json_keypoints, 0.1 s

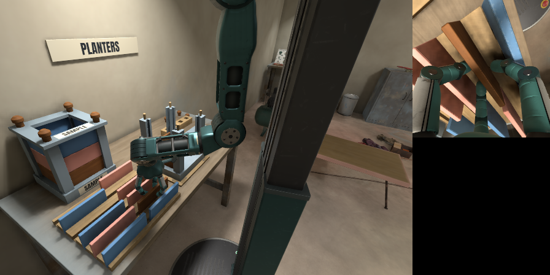R 308 -5 827, 0 0 -100, -23 97 0, 34, tips 0 -25 152, 22 13 153, -22 13 152. Base. Camera 17 504 1398, 16 -85 -50, -98 -22 6
{"arm": {"points": [308.7, -5.4, 946.9, 314.8, -31.7, 826.9, 302.2, 21.2, 827.0], "thumb": [0.0, -25.1, 152.4], "index": [22.2, 12.8, 152.8], "middle": [-22.3, 12.9, 152.4]}, "base": [0.0, 0.0, 0.000]}

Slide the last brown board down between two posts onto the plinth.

{"arm": {"points": [308.9, -5.7, 947.1, 314.7, -31.2, 827.0, 302.5, 20.2, 827.1], "thumb": [0.0, -24.1, 152.4], "index": [18.3, 10.2, 152.8], "middle": [-21.3, 12.2, 152.4]}}
